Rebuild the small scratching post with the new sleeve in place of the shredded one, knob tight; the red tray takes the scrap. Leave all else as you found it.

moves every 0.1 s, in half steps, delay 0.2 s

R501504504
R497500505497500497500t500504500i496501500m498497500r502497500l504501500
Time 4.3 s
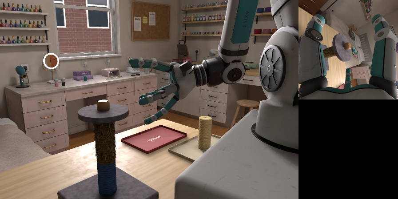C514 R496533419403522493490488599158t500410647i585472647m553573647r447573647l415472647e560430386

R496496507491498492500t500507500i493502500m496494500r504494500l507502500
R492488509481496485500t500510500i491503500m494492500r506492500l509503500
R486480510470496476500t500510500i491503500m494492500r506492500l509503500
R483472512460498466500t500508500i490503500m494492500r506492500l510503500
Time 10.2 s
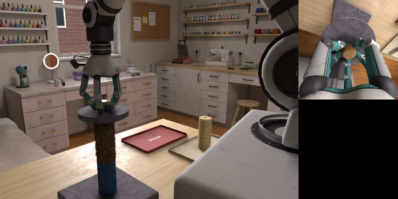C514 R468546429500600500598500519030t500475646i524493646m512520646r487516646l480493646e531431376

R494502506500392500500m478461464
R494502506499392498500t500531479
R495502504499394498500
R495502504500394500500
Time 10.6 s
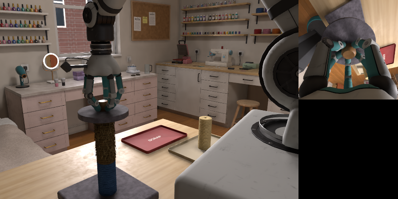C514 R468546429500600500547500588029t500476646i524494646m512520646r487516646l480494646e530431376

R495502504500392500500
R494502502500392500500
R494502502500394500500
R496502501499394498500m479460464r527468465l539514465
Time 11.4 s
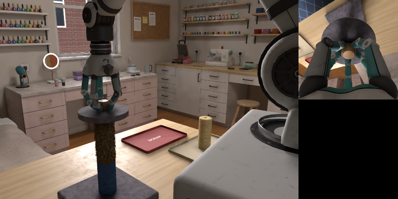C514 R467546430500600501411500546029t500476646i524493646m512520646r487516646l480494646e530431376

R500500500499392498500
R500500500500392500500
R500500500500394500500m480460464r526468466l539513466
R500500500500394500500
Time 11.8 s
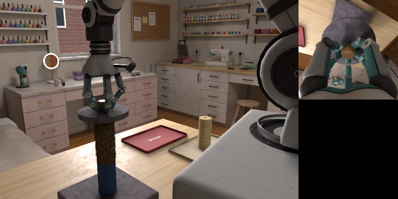C514 R467546430500600500405500469029t500476646i524493646m512520646r488517646l480494646e530431376

R502500501500392500500
R502500501500392500500i457512465
R503500503500394500500
R501500504500394500500
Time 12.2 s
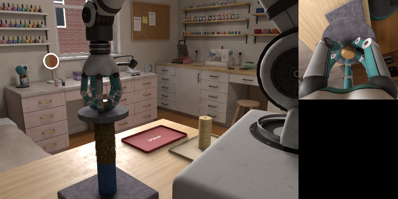C514 R467546429499600500455500411029t500476646i524493646m513519646r488517646l480494646e531431376

R502500506500394500500
R502500506500424500500
R502500506500466500500
hold
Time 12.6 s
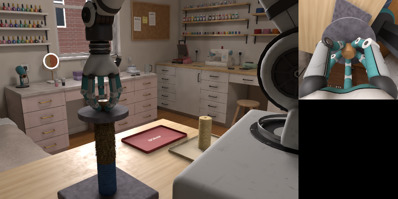C514 R467546429500600499522500402029t500476646i524493646m513519646r488517646l480494646e530431376

hold
Rt500529482i460511470m479462467r524470471l536512471
Rt500514493i479506489m490481489r513485489l518506489
R500498508500504500500t500499500i499500500m500499500r500499500l501500500
Ri501500500m501500500r500501500l499500500
R500500506
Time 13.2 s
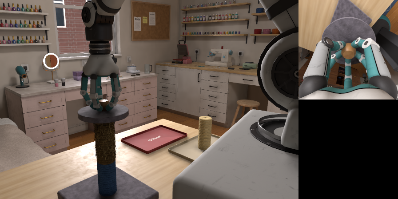C514 R467546429500600500537500407029t500476646i524493646m513519646r488517646l480494646e530431376

Rt500500499m500499499r501499499l501500499
R499502504500504500500t500499500i501499500m501500499r500500499l500499499
R499502504500510500500t500495500i504498500m504503499r498503499l496498499
R499502504500546500500t500494500m505504499r496506499l494497499
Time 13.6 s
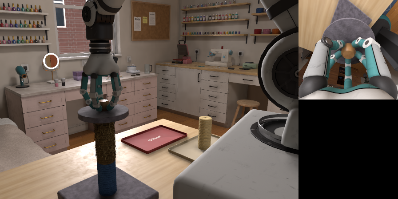C514 R467546429500600500536500407035t500474646i526493647m514522647r485520647l476494647e531431376

R499504504500584500500t500496500r496506499l494497500
R499504504498604501500t500499501m502502501r498504501l496498501
R497504505498606501500m500500501r499501501l499499501
R497504505500606500500
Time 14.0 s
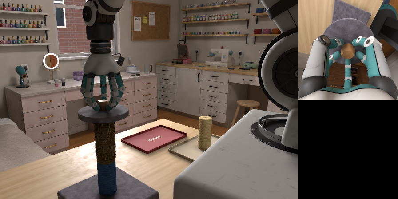C514 R468546429500600500503500400046t500468646i529491647m518525646r482524646l471491646e531431376

R497504503500608500500
R499502502498608501500
R499502504498606501500
R499504504498606499500
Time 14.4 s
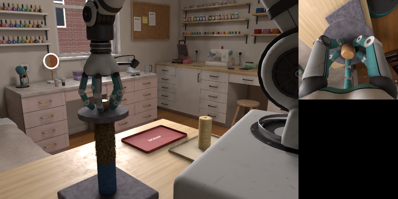C514 R467546429499600501439500421047t500468647i530491647m518525647r481525647l470490647e531431376

R497504505499606498500
R497504505500606500500
R497504505500606500500
R499504504498608501500
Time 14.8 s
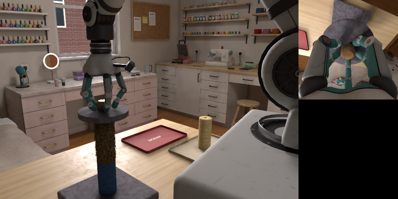C514 R467546429500600500400500498047t500468647i530491647m518525647r481525647l470490647e531431376

R499502504498608501500
R499502504500606500500
R497504505500606500500
R497504503500606500500
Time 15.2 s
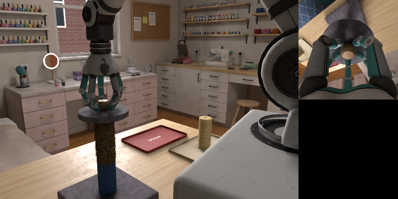C514 R467546429500600500422500562047t500468647i530491647m518525647r481525647l470490647e531431376

R497504505498606501500
R499504504498606501500
R499504504500608500500
R499504502500608500500
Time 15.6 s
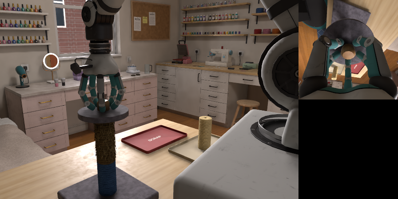C514 R467546429500600501489499599047t500468647i530491647m518525647r481525647l470490647e531431376

R497502503500606500500
R499502504498606501500
R499504504498606501500
R499504504500606500500t500502500i499500500m499499500r501499500l501501500
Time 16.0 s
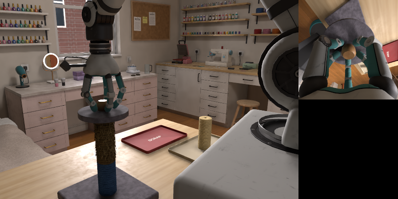C514 R467546429500600500563500578047t500468647i530491647m518525647r481525647l470490647e531431376

R497504505500606500500t500506500i495501500m497496500r503496500l504502500
R497504505500606500500m497495500l505502500
R497504505498576501500t500506500i495501500m497495500r503496500l505502500
R497502503498534501500t500506500i495502500m497495500r504496500l505501500
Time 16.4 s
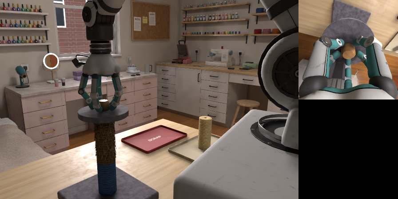C514 R467546429500600500600500501043t500471647i528491647m517524647r482524647l471491647e531431376

Rt500504500i495502500m499499500r503496500l505501500
Rt500503499i497501499m497497499r502498499l503501499
R499504504499498498500t500516491i479507488m486481487r512482488l520507488
R499504504499468498500t500528482i465512474m476468473r521470474l535511474
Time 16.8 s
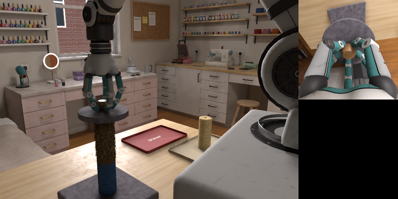C514 R467546429499600500594500466034t500476648i524492648m516521648r485521647l476492647e531431376

R499504504500424500500t500533476i459514464m473464463r525465465l541513465
R501502502500398500500t500527482i465511474m478468472r522470474l534511474
R501500502500394500500t500527483i466511475m479468473l534512475
R501500504500394500500t500531479i461513468m476464466r524467468l538514469
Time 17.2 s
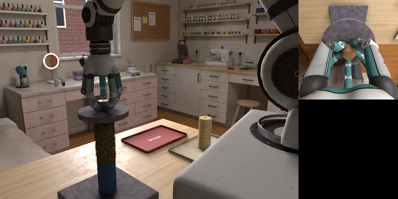C514 R467546429500600500600500492030t500478646i522493646m513520647r486519646l478493646e530431376

R499500504500392500500t500532477i460514466m475463464r525465466l539515467
R499500504500392500500
R499500504500392500500
R499500504500392500500
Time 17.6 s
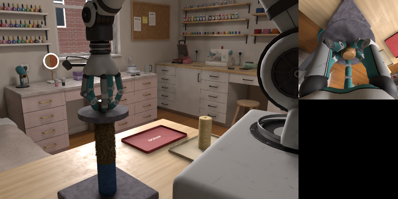C514 R467546429500600500576500565030t500478646i522492646m514519646r487519646l478493646e531431376

R499500504500392500500
R499500504500394500500
R497500505500394500500
R497500505500392500500
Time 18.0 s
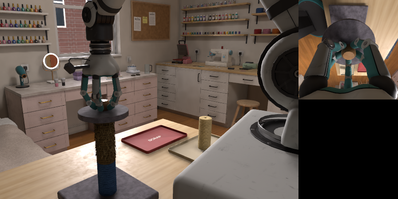C514 R467546429500600500506500600030t500478646i522492646m514519646r487519646l478493646e531431376

R497500505500392500500
R497500505500392500500
R497500505500392500500
R497500503500392500500t500531478i460515466m475463463r524464465
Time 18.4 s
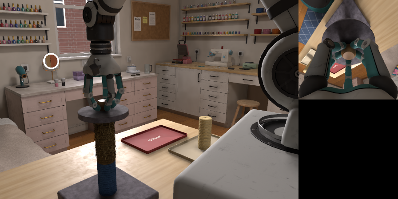C514 R468546429500600500441499581030t500478646i522492646m514519646r487519646l478493646e531431376

R497500503502394499500
R497500503502394499500
R497500503499392498500
R497500503499392498500
